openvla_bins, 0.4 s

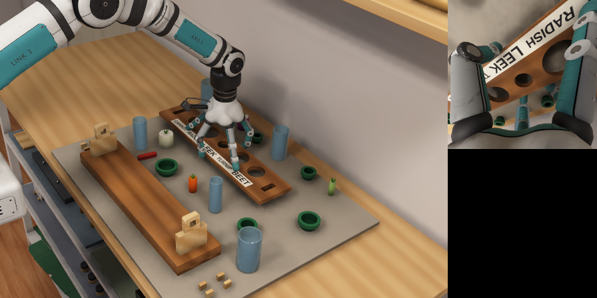R -4 -9 1459, -4 82 58, 81 -31 50, 100, tips 0 -64 147, 109 -36 133, 30 46 146, -30 46 146, -108 -35 133. Base. Camera 1729, 4 -82 -58

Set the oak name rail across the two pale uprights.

128 125 126 128 128 128 137 128 128 128 128 128 128 130 127 128 126 126 128 129 128 128 128 128 128
